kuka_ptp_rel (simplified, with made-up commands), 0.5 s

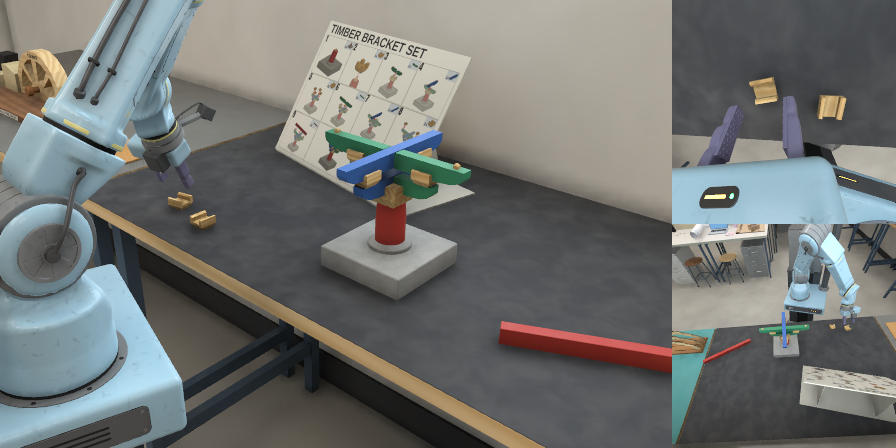R joints -13 38 54 132 97 -46 123, 343 337 885, 35 19 -92, 49 -87 0, 48. Torso joints 491. Base. Camera 14 -752 1352, 45 77 -45, 86 -50 0

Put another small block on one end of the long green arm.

PTP_REL {A1 -2.20, A2 1.95, A3 -1.03, A4 -0.66, A5 -1.53, A6 -0.76, A7 2.18}
